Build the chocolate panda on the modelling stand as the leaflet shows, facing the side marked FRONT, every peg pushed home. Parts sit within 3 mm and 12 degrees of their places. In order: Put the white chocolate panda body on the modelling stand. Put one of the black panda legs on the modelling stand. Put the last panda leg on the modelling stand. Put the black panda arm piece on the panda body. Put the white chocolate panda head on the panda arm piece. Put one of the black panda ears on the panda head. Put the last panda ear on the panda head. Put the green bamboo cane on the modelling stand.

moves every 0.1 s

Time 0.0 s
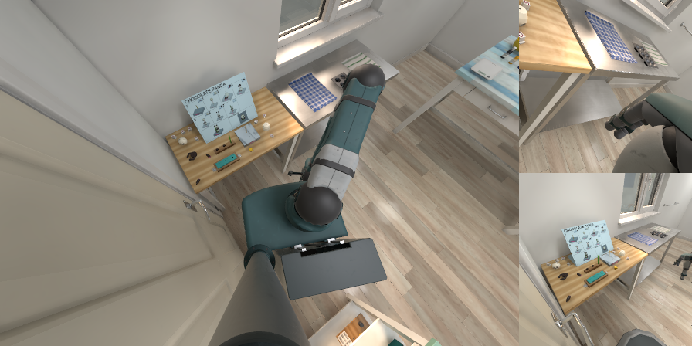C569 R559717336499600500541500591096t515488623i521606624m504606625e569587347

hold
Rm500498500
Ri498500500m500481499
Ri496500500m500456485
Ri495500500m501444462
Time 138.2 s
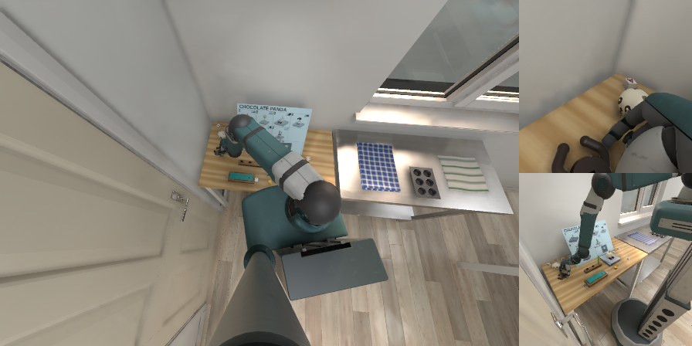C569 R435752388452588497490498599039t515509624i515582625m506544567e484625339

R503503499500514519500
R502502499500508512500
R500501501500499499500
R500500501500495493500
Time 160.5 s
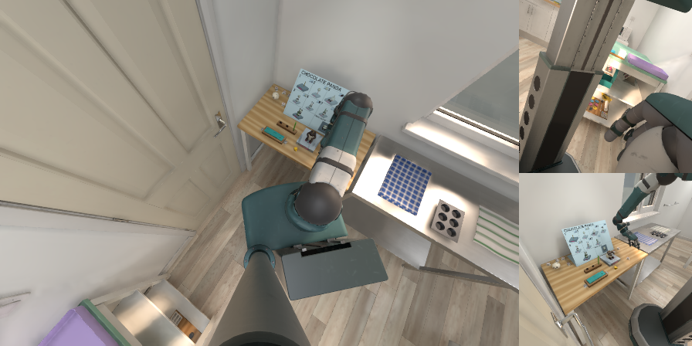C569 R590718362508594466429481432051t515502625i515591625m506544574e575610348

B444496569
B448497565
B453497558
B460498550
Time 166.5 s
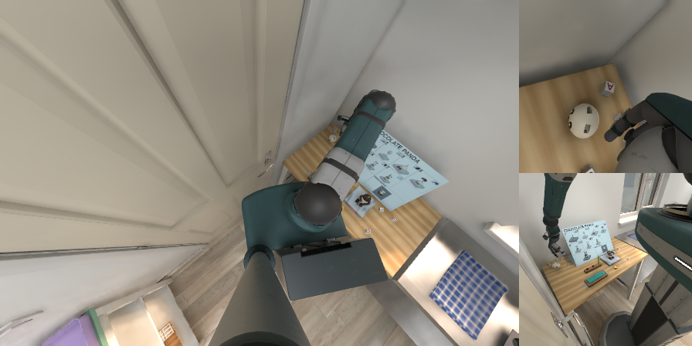C569 R622725396482591462545542579051t515502625i515591625m506544574e585602341

R516506512519538499500
R514511512519536500500
R509519510517529501500
R505525508514521501500
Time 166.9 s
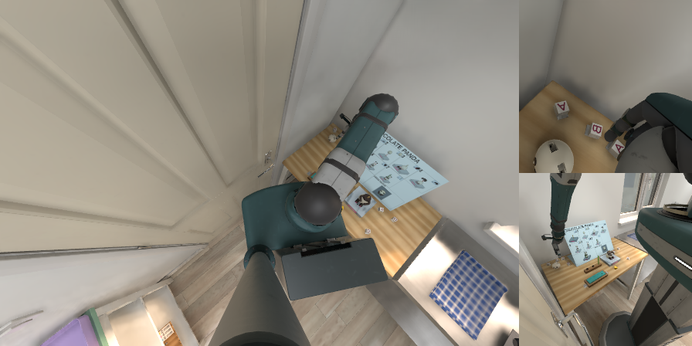C569 R627730402471596500581524554051t515502625i515591625m506544574e587605339

R502518504508512501500
hold
hold
hold
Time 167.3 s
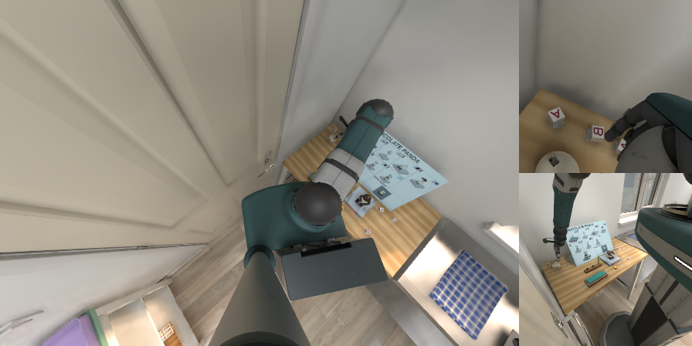C569 R628734404471595510586521547051t515502625i515591625m506544574e588609339

R495510503502502500500
R491519506504505501500
R489523506504505502500
R490521506503504502500
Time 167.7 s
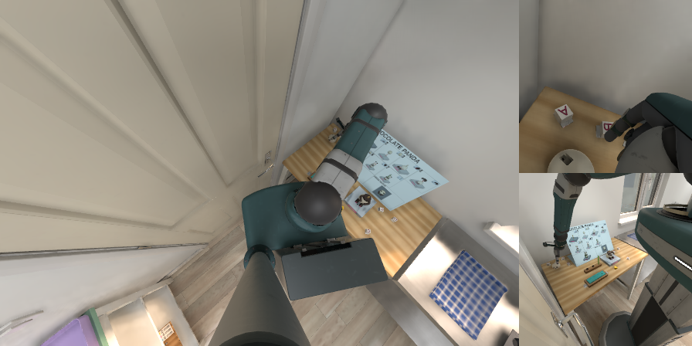C569 R626740406470594515588521544051t515502625i515591625m506544574e586615340

R493519505503503501500
R495515504
R496512503
R496509502
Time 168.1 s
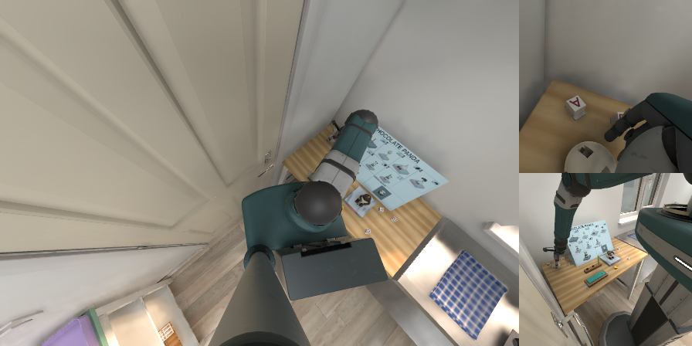C569 R622748408469593519589521542051t515502625i515591625m506544574e584622341

R498505501
R499502500500500500500
hold
hold
Rt500503499i500494500
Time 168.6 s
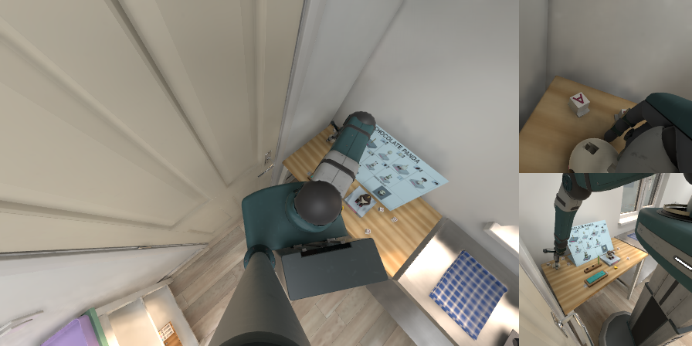C569 R622749408469593519588521542051t515502625i515591625m506544574e584624341

hold
Rt500504500i500494500
Rt500506500i500494500
Rt500506500i500494500
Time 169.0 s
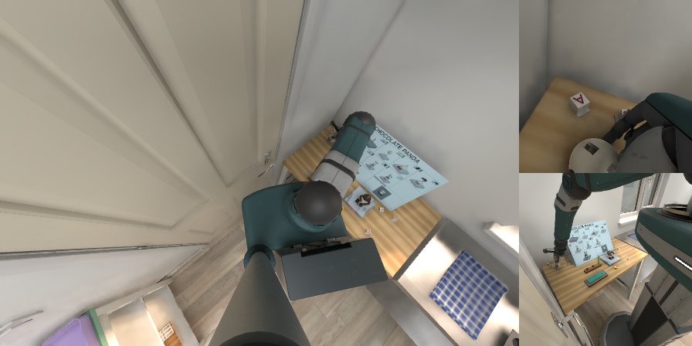C569 R622749408469593519588521542043t515506624i515584625m506544574e584624341

Ri500495500
Rt500504500i500495500
Rt500504500i500495500
Rt500504500i500495500
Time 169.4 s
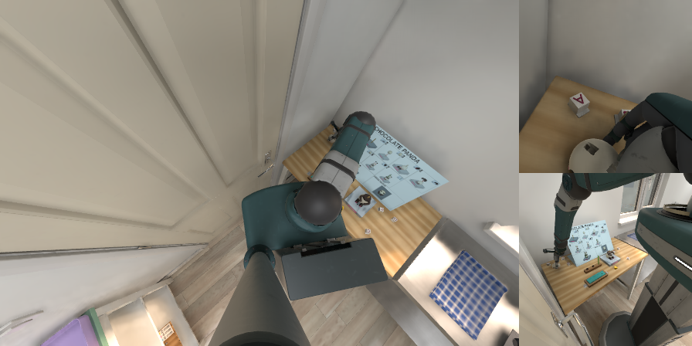C569 R622749408469593519588521542034t515512624i515578625m506544574e584624341

Rt500504500i500495500
Rt500500501i500499500
Rt500504500i500496500m500500499
R500500501498495498500t500505500m500500497
R499499502493486496500t500506499i500494499
